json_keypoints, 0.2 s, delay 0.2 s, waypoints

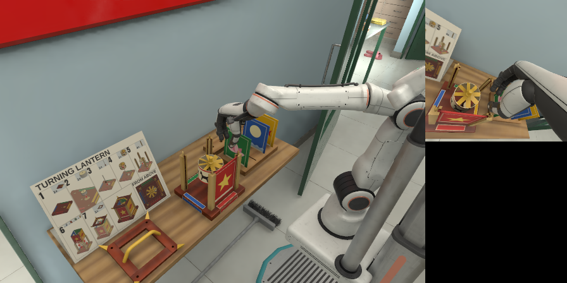R 473 249 273, 8 -2 -100, 98 -19 9, 28, tips 21 41 177, 34 90 178, 9 91 178, -14 57 94, -30 55 84. Base. Camera -145 899 948, 58 -54 -61, -66 -75 3
{"arm": {"points": [463.1, 251.6, 392.3, 449.7, 253.6, 270.6, 496.8, 244.3, 274.8], "thumb": [20.9, 41.4, 176.8], "index": [33.7, 90.5, 177.7], "middle": [9.0, 91.2, 178.3], "ring": [-13.9, 57.1, 93.7], "little": [-30.5, 55.3, 84.4]}, "base": [0.0, 0.0, 0.000]}

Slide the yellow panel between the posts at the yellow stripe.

{"arm": {"points": [533.9, 136.4, 397.0, 523.0, 144.9, 275.4, 561.6, 116.6, 279.5], "thumb": [20.9, 41.3, 176.9], "index": [33.6, 90.5, 177.7], "middle": [9.0, 90.4, 178.2], "ring": [-14.0, 57.2, 93.9], "little": [-29.5, 55.7, 84.3]}, "base": [-0.4, -0.8, 0.000]}
